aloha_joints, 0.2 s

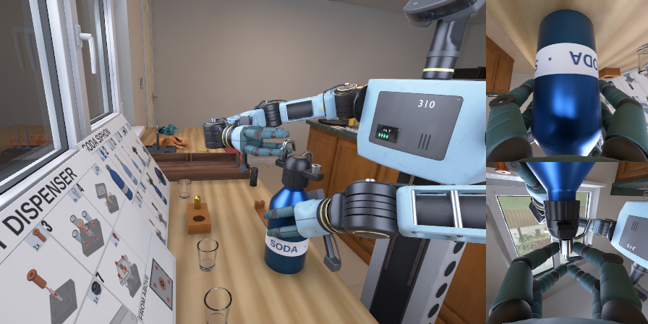R joints 68 46 -77 83 -7 76 -7, 449 -53 1134, -36 93 10, -93 -36 -1, 14, tips 18 -16 131, 19 14 130, -19 7 128, -19 -6 128. L joints 84 46 -104 103 -44 36 19, 440 -1 970, -6 -82 -57, 100 -8 1, 84, tips 19 49 132, 19 -51 132, -19 -51 132, -19 51 132. Torso joints 727. Base. Camera 758 378 1253, -43 -85 -31, -90 43 7
[1.470, 0.801, -1.819, 1.796, -0.771, 0.633, 0.332, 0.75, 0.019, 0.049, 0.132, 0.019, -0.051, 0.132, -0.019, -0.051, 0.132, -0.019, 0.051, 0.132, 1.191, 0.804, -1.345, 1.457, -0.126, 1.318, -0.118, 0.13, 0.018, -0.016, 0.131, 0.019, 0.014, 0.130, -0.019, 0.007, 0.128, -0.019, -0.006, 0.128, 0.727, 0.000, 0.000, 0.000]

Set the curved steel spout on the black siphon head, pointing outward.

[1.464, 0.795, -1.818, 1.783, -0.765, 0.640, 0.329, 0.62, 0.019, 0.000, 0.123, 0.018, 0.013, 0.111, -0.018, 0.020, 0.107, -0.018, -0.014, 0.110, 1.189, 0.800, -1.346, 1.450, -0.127, 1.321, -0.120, 0.15, 0.018, -0.018, 0.131, 0.019, 0.016, 0.130, -0.019, 0.009, 0.128, -0.019, -0.008, 0.128, 0.727, 0.000, 0.000, 0.000]
